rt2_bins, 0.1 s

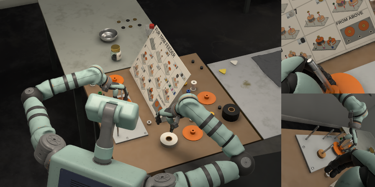R 482 -120 138, 0 0 -100, 35 94 0, 54, tips 12 6 104, 18 72 106, 4 73 105. L 636 150 40, -18 -29 -94, -85 52 0, 18, tips 14 -22 105, 18 -53 106, 4 -53 105. Base. Camera -651 -495 1428, 67 29 -68, 39 -92 0

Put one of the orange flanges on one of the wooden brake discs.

0 128 128 128 128 128 128 84 128 128 128 128 128 128 128 128 128 128 128 128 128 128 130 188 128 130 128 128 127 128 128 127 128 128 128 128
